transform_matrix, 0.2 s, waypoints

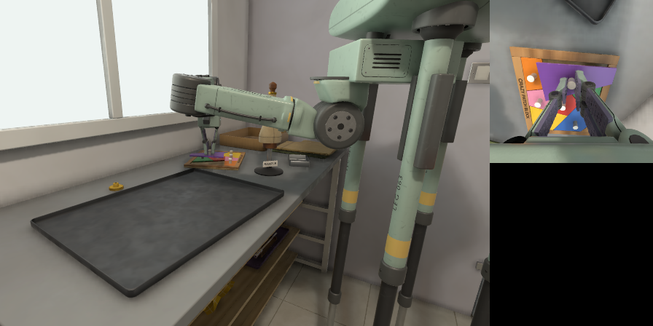R 578 -407 69, 0 0 -100, 100 -3 0, 12. Base. Camera 443 665 319, -1 -96 -27, -100 0 2
matrix: 0.032 0.999 0.002 0.578 0.999 -0.032 0.002 -0.407 0.002 0.002 -1.000 0.069; gripper: 0.012
base: 0.000 0.000 0.000

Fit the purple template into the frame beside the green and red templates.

matrix: 0.031 1.000 0.003 0.577 1.000 -0.031 0.000 -0.408 0.000 0.003 -1.000 0.065; gripper: 0.000
